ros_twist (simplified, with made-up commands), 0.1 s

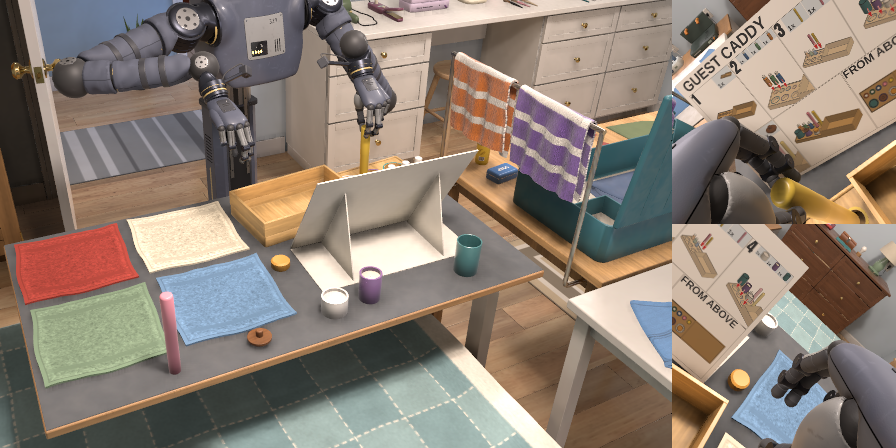R 441 -277 232, 14 0 -99, 99 -2 14, 36, tips 15 21 124, 24 72 126, 7 73 126, -10 40 66, -22 39 59. L 493 70 226, 0 0 -100, -99 12 0, 17, tips 15 -29 124, 24 -61 126, 5 -60 125, -10 -43 56, -22 -42 51. Base. Camera 1792 -1029 1004, -67 52 -53, 60 80 3

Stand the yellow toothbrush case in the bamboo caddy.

right_twist: {linear: {x: 0.000, y: 0.000, z: 0.000}, angular: {x: 0.00, y: 0.00, z: 0.00}}
right_gripper: {position: 0.036}
right_thumb: {thumb_x: 0.000, thumb_y: 0.000, thumb_z: 0.000}
right_index: {index_x: 0.000, index_y: 0.000, index_z: 0.000}
right_middle: {middle_x: 0.000, middle_y: 0.000, middle_z: 0.000}
right_ring: {ring_x: 0.000, ring_y: 0.000, ring_z: 0.000}
right_little: {little_x: 0.000, little_y: 0.000, little_z: 0.000}
left_twist: {linear: {x: 0.000, y: -0.002, z: -0.016}, angular: {x: 0.00, y: 0.00, z: 0.00}}
left_gripper: {position: 0.002}
left_thumb: {thumb_x: 0.000, thumb_y: 0.000, thumb_z: 0.000}
left_index: {index_x: 0.000, index_y: 0.000, index_z: 0.000}
left_middle: {middle_x: 0.000, middle_y: 0.000, middle_z: 0.000}
left_ring: {ring_x: 0.000, ring_y: 0.000, ring_z: 0.000}
left_little: {little_x: 0.000, little_y: 0.000, little_z: 0.000}
cmd_vel: {linear: {x: 0.000, y: 0.000}, angular: {z: 0.00}}
